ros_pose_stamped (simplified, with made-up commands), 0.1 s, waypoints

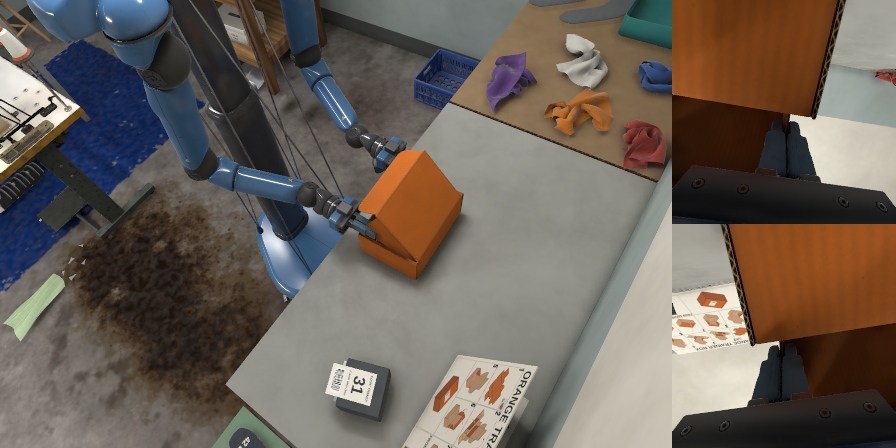R 498 -113 963, 99 3 -10, -3 100 -2, 6. L 494 130 966, 100 0 -9, 0 100 1, 6. Base. Camera 901 -555 2030, -41 32 -85, 79 59 -15
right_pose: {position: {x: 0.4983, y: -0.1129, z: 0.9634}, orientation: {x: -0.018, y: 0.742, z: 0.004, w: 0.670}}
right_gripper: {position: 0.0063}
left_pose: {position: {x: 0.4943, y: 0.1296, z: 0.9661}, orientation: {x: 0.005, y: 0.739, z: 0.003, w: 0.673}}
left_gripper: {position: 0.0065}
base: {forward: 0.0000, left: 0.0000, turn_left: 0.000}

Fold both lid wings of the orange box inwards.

right_pose: {position: {x: 0.4989, y: -0.1137, z: 0.9643}, orientation: {x: -0.018, y: 0.745, z: 0.005, w: 0.667}}
right_gripper: {position: 0.0000}
left_pose: {position: {x: 0.4950, y: 0.1307, z: 0.9648}, orientation: {x: 0.007, y: 0.744, z: 0.007, w: 0.668}}
left_gripper: {position: 0.0285}
base: {forward: 0.0000, left: -0.0006, turn_left: 0.000}
